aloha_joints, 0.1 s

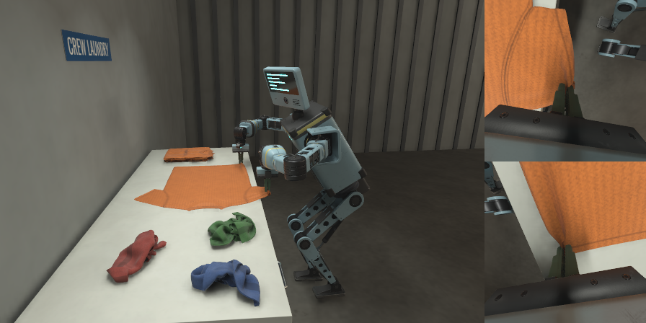R joints 119 59 -90 117 87 -88 -33, 463 -276 829, 0 1 -100, 100 1 0, 4. L joints 117 61 -89 141 85 -89 -10, 346 232 829, 0 0 -100, -100 0 0, 4. Torso joints 329. Base. Camera 550 1854 1489, -4 -95 -29, -100 5 -2
[2.036, 1.069, -1.562, 2.466, 1.476, -1.560, -0.172, 0.04, 2.073, 1.029, -1.571, 2.039, 1.521, -1.529, -0.573, 0.03, 0.329, 0.000, 0.000, 0.000]

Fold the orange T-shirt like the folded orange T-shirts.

[2.036, 1.066, -1.563, 2.460, 1.476, -1.561, -0.173, 0.05, 2.071, 1.027, -1.571, 2.033, 1.520, -1.528, -0.577, 0.05, 0.329, -0.052, 0.000, 0.000]
